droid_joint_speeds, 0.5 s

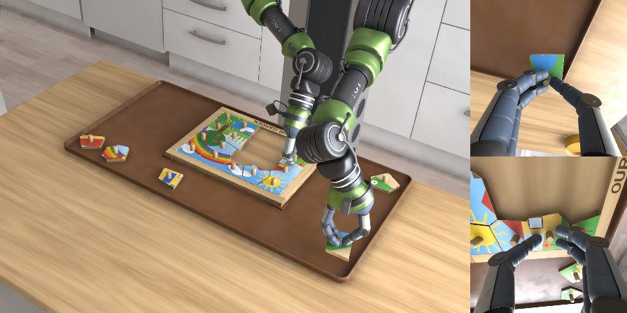R joints -64 0 74 -36 -59 -104, 294 107 38, -7 1 -100, -100 -6 7, 20, tips 0 -19 145, 12 19 147, -12 18 147. L joints 6 17 58 -40 -83 -76, 531 336 75, 0 0 -100, -20 98 0, 1, tips 0 10 145, 12 -9 147, -12 -8 147. Torso joints 779. Base. Camera 1420 594 963, -68 -40 -61, -53 85 4

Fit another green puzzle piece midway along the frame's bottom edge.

[0.02, -0.08, 0.26, 0.02, -0.20, -0.03, 0.84, 0.000, 0.000, 0.000, 0.000, 0.000, 0.000, 0.000, 0.000, 0.000, -0.06, -0.14, 0.21, 0.02, -0.10, 0.17, 1.00, 0.000, 0.000, 0.000, 0.000, 0.000, 0.000, 0.000, 0.000, 0.000, 0.000, 0.000, 0.000, 0.000]
